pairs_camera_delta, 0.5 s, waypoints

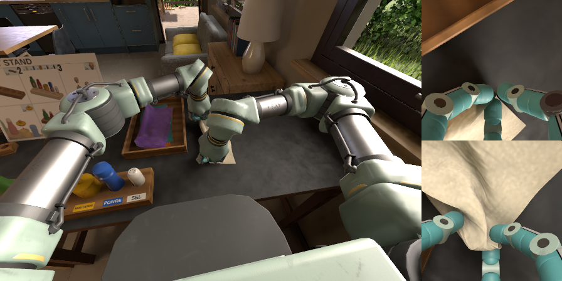R -10 63 539, -19 48 86, 13 88 -46, 21, tips 0 -39 147, 8 2 145, -8 3 146. L -49 -103 681, -3 38 92, -17 -91 37, 5, tips 0 15 147, 8 -3 146, -8 -3 146. Base. Head -10 48. Camera 478, 0 -66 -75

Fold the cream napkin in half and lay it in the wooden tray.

R: position x=+0 y=+0 z=+0 grip=-15 thumb thumb_x=+0 thumb_y=-1 thumb_z=+0 index index_x=-3 index_y=+0 index_z=-1 middle middle_x=+4 middle_y=-1 middle_z=-2 | L: position x=+2 y=-1 z=+0 rotation rx=-0.1 ry=+0.3 rz=-0.3 grip=-5 thumb thumb_x=+0 thumb_y=-1 thumb_z=+0 index index_x=-4 index_y=+0 index_z=-1 middle middle_x=+3 middle_y=+1 middle_z=-1 | base forward=+0 left=+0 turn_left=+0.0 | head pan=-0.1 tilt=+0.0
